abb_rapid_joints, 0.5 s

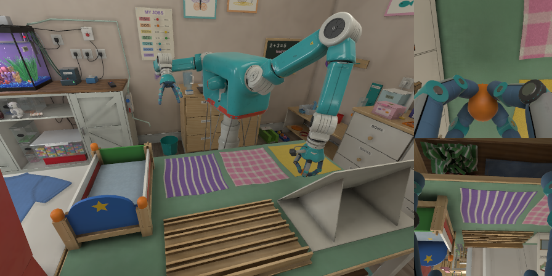R joints 75 39 -52 115 -96 74 140, 396 7 226, 7 55 -83, -62 67 39, 126, tips 0 -73 123, 72 0 123, 0 72 123, -72 0 123. L joints 34 140 -112 126 -57 18 -97, 22 597 67, 1 0 -100, 56 -83 0, 17, tips 0 15 122, 15 0 122, 0 -16 122, -16 0 122. Torso joints 394. Base. Camera 630 956 546, -38 -78 -50, -91 42 3
T_ROB_R: MoveAbsJ [74.7,38.5,-52.3,114.7,-95.7,73.7,140.4], vmax, fine, tool0;
T_ROB_R: g_MoveTo 126.1;
T_ROB_R: Set_thumb [0.0,-72.6,123.2];
T_ROB_R: Set_index [72.4,0.0,123.3];
T_ROB_R: Set_middle [0.0,72.4,123.3];
T_ROB_R: Set_ring [-72.4,0.0,123.3];
T_ROB_L: MoveAbsJ [33.9,140.3,-112.2,126.1,-56.9,17.7,-97.4], vmax, fine, tool0;
T_ROB_L: g_MoveTo 17.3;
T_ROB_L: Set_thumb [0.0,14.5,122.3];
T_ROB_L: Set_index [15.0,0.0,121.8];
T_ROB_L: Set_middle [0.0,-16.1,122.4];
T_ROB_L: Set_ring [-15.9,0.0,122.2];
Set_torso [394.3];
Set_base [0.0,0.0,0.0];

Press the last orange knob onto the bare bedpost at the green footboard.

T_ROB_R: MoveAbsJ [74.8,38.5,-52.2,114.7,-95.6,73.8,140.3], vmax, fine, tool0;
T_ROB_L: MoveAbsJ [24.0,141.2,-84.8,131.3,-62.6,26.0,-73.9], vmax, fine, tool0;
T_ROB_L: g_MoveTo 2.3;
T_ROB_L: Set_thumb [0.0,-12.8,102.6];
T_ROB_L: Set_index [-19.0,0.0,93.8];
T_ROB_L: Set_middle [0.0,21.6,91.9];
T_ROB_L: Set_ring [19.7,0.0,93.3];
